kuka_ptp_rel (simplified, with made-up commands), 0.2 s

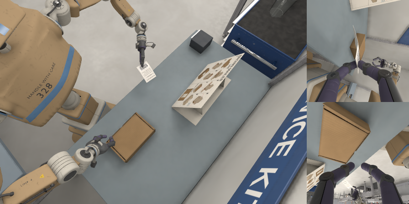R joints 105 42 -115 109 -45 19 -22, 375 -154 207, -3 50 -87, -100 -6 0, 13, tips 0 -15 146, 0 15 147. L joints 67 71 -120 82 19 54 -105, 381 324 152, 31 -90 -31, 31 -21 93, 0, tips 0 6 145, 0 -5 146. Torso joints 627. Base. Camera 638 -208 1049, -12 34 -93, 95 31 -1

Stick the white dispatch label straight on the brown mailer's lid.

R: GRIP(13.6)
SET_base({forward -0.8, left -1.4, turn_left -0.01})
